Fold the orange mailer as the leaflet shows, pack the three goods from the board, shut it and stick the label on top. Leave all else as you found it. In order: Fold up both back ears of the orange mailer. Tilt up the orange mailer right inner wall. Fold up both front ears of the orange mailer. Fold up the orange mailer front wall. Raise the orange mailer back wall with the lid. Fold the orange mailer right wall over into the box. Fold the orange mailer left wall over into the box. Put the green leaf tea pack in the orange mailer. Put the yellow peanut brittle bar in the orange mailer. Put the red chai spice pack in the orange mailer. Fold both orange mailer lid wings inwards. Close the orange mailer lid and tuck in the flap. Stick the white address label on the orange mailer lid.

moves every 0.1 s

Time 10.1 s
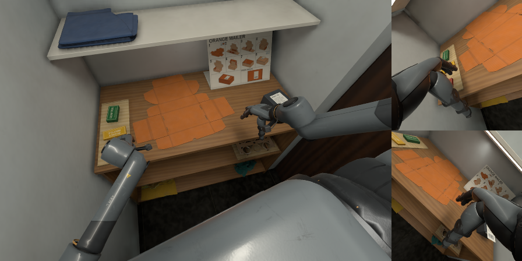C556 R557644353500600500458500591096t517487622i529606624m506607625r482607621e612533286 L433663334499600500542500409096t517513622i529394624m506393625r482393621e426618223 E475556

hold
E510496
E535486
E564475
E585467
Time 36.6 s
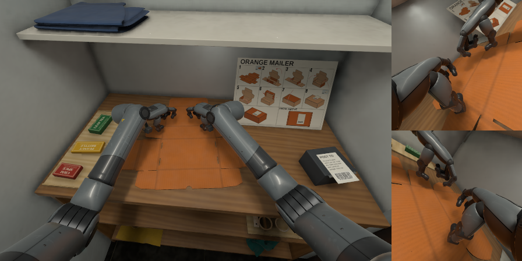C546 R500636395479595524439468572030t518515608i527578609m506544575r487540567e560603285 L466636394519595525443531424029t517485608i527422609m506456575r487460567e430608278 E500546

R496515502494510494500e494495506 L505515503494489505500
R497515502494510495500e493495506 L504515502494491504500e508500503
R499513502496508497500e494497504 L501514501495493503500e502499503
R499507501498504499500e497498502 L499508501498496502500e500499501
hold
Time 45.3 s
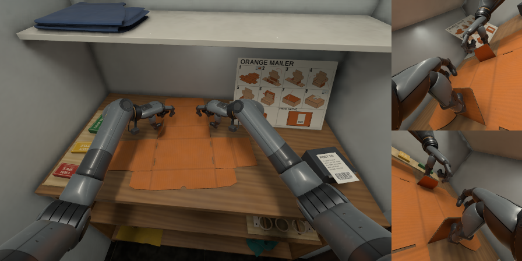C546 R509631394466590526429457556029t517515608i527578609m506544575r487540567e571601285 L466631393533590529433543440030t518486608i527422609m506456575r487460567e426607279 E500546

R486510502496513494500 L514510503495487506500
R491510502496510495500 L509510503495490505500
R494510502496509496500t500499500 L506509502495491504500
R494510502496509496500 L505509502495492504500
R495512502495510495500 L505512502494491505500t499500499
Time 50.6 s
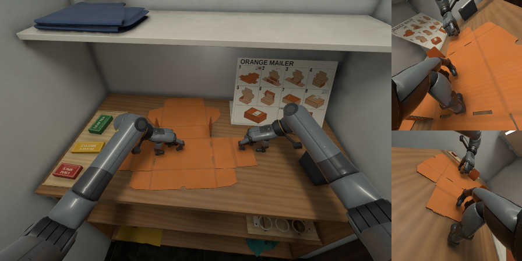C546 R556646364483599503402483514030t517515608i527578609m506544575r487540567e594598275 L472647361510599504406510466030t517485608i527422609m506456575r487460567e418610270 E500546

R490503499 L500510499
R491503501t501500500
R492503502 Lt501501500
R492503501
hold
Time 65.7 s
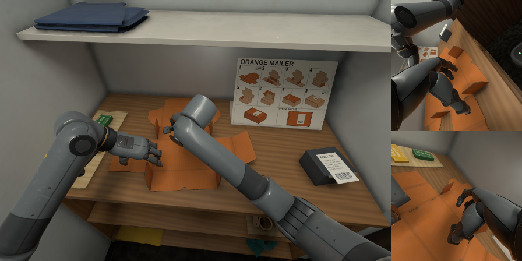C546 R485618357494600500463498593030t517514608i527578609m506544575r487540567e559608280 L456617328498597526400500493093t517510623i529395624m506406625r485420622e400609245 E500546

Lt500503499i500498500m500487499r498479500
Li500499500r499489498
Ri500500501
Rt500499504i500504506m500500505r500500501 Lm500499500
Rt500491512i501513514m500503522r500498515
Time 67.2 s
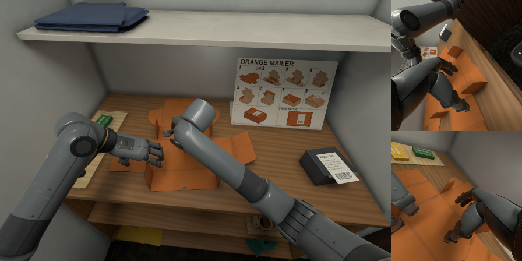C546 R485623357494600500463498593083t517498624i528596625m506599625r483599621e560609279 L456619328498597526400500493082t517500624i528401625m506400624r483400621e400609244 E500546

R500530498t500505500i500497500m500495500r500495500 L501508498t500489500i499512500m500512500r501511500
R500529498t500504500i500497500m500495500r500496500 L501509498t500488500i499512500m500512500r501511500
R500527498t500503500i500499500m500500499r500497500 L501509498t500485500i499513500m500512500r501511500
R500524498500499500500t500511501i499493500m500497500r500497500 L501511499500499500500t500485500i499512500m500512500r501511500
R500520499t500501500i500499500 L501512499i499512500m500512500r501512500
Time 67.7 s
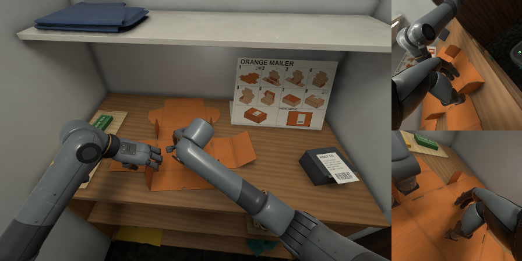C546 R485638356494600500462498592070t517504624i527590625m506592624r483591621e561612274 L456624327498597526400500493044t517480624i527420625m506418625r484417621e400610241 E500546

R500517499t500507500i500498500m500497500 L500513499t500493500i499512500m500512500r501512500
R500514499t500496499i500502499m500499500 L500514499t500499500i499510500m500512500r501512500
R500511500 L500515500t500498500i500505500m500505500r501506500
R501513500t501496500m500501500 L500515500t500501500i500501500r500505500
R501514499t501496500i500501500 L500510501t500494498i500503499m500500499e504504496
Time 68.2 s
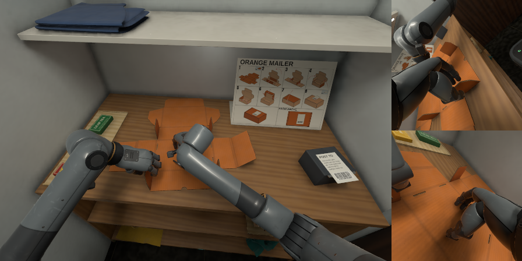C546 R485643357494600500462497592067t516506623i527589624m506588624r484591621e561613273 L456631327498597526400500492026t517474624i525432625m506432625r485431621e401611239 E500546

R501514499t501496500 Lt500499500i500502500m500502500
Rm500502500 L500501502t500496499i500502500m500501500
Rt501495500m500503501 Lt501492498i500505499m500503499
Lt500501500i500499500m500501500
Rm500504501 Li500499500
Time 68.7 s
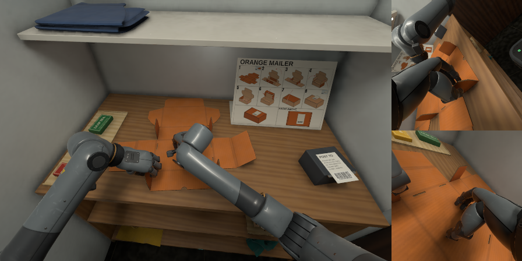C546 R485643357495600500462498592067t516505623i528590624m506588624r484591621e560613274 L456632327498597526400500492015t517467622i525437624m506434624r486433621e402612239 E500546

Rt502495500
Rm500505501 L499501503
Rt502494500
Rm500506502
Rt502494501
Rt502493501m500507502
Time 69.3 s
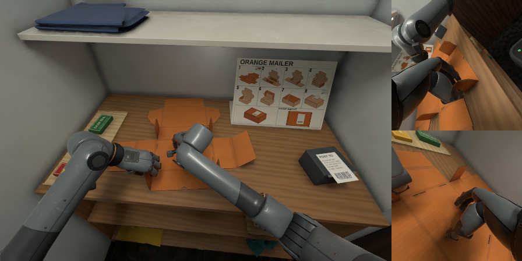C546 R484643357494600500462497592068t516505624i528590624m506589625r484591621e560613274 L456632328498597526400500492022t517473623i525434624m506434624r486433621e402612239 E500546

Lt500496500i500504500m500505500r500505500
Rt503492499 L501501501
Rt501496500i500498501m500501500 Lm500505500r501506500
Rt501504500i500495501m500498500 Lt500497500i500504500m500505500r501506500
Rt501512500i499491500m500496499 Lt500497500i500504500m500505500r501506500
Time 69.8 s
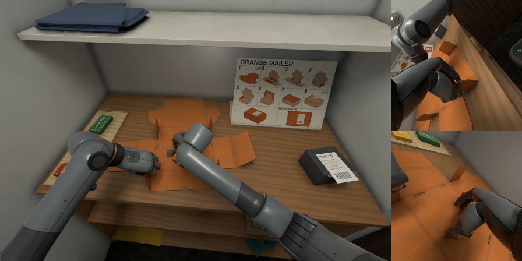C546 R484642357494600500461498592067t516505625i527587625m506590625r484591621e560613274 L457632327498597526400500492012t517468623i525439624m506440625r486441621e402612239 E500546

Rt501513500i499492500 Li500504500m500505500r501506500
Lt500497500i500504500m500505500r501506499
Rt502509499i500501500m500498500 Lt500497500i500504500m500505500r500505499
Rt502505500i500504500m500500501 Lt500497500i500504500m500505500
Rt501503500i501505500 Lt500497500i500505500
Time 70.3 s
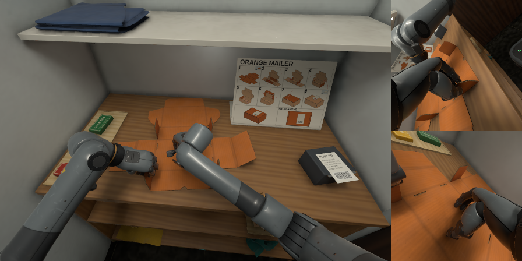C546 R484643357495600499461498592062t516507624i527583625m506587624r484591621e560613274 L457632327498597526400500492002t517465623i524445625m506447625r487448621e402612239 E500546

Rt501502500i501505500m500501501 Lt500499500i500501500m500501500r500503500
Rt501501500m500502501 Lt501491497i500503498m500502498r500503500
Rt501500500i500503500 Lt502484494i500506496m500504497
Rt501500500 Lt502481493i499508496m500505497r500503499
L500500504499500500500m500506497r500504498
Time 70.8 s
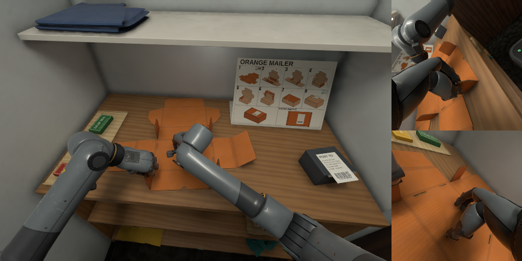C546 R484643357494600500461498592065t515506623i527588625m506586624r484591621e560613274 L457632328498597526400500493000t517463623i524448623m506448624r487448621e402612239 E500546

Rt501499500m500503500 L500498507496500500500
Ri500501500 L500497511494500499500
L500496514492500499500
Rm500503501 L499495518491500499500
L499496521490500499500
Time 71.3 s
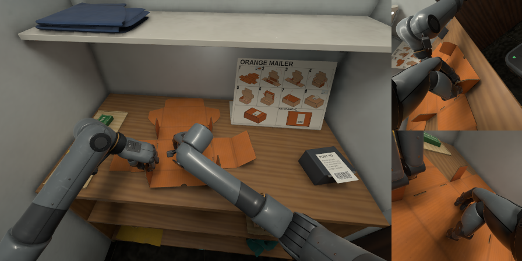C546 R485643357495600500461498592065t515506623i527589625m506587624r484591621e560613274 L457630333499599513400500493000t517463623i524448623m506448624r487448621e402610249 E500546

L500497523489499499500
L500499525489500499500
L500502526489500499500
L499505526489500499500
L499508525488499500500
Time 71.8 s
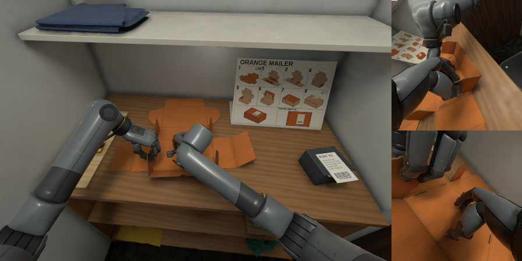C546 R484643357494600500461498592065t515506623i527589625m506587624r484591621e560613274 L456629343501600492400500493000t518462623i524448623m506448624r487450621e406606267 E500546

L500510523488499500500
L500512522489500499500
L499515520489500499500
L499517518489500499500
L499518516490500499500
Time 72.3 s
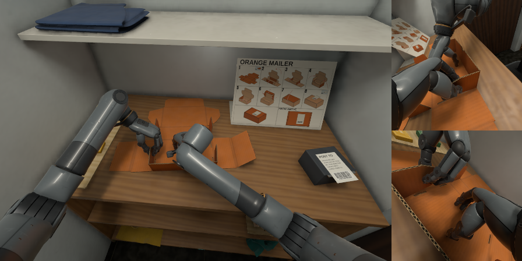C546 R484643357494600500461498592065t515506623i527589625m506587624r484591621e560613274 L456634351503596471400501493000t518462623i524448623m506447625r487452620e413600281 E500546

R502503501 L499517512492500500500
R501482502500501500500 L499512507t500485495
R501459504t501497501i500502500m500504501r500501500
R499444503t501492500i501507500m500508500r499506501 L500503499
R499453499498500499500t501485499i501514499m500514500r499510500e499485521
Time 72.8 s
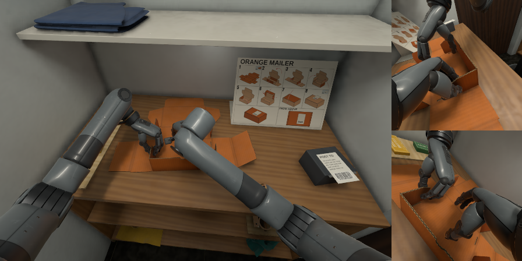C546 R485625357494600500462498593076t517501624i528593625m506594625r483594622e560611277 L456636353502594466400500493000t517462623i524448623m506447625r487452620e416597285 E500546

R500474495492500497500t500485498i501515498m500515500r499514500e502482523
R501492492487500495500t500489498r499511499e500483520
R501496489486499494500e496485517
R500496488486499494500e497484517
R500496488486500494500e497484516
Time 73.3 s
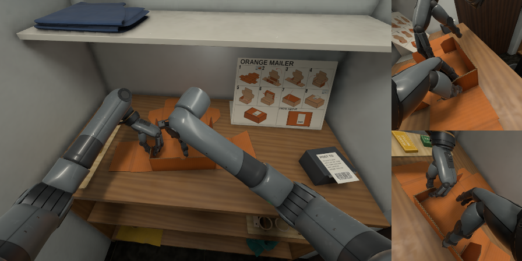C546 R485620351504597477463522590096t517487622i529606623m506606625r482607621e559602287 L456636353502594466400500493000t517462623i524447623m506447625r487452620e416597284 E500546

R501501485488500495500e497492508
R501510476
R501521474
R501531482
R501535492
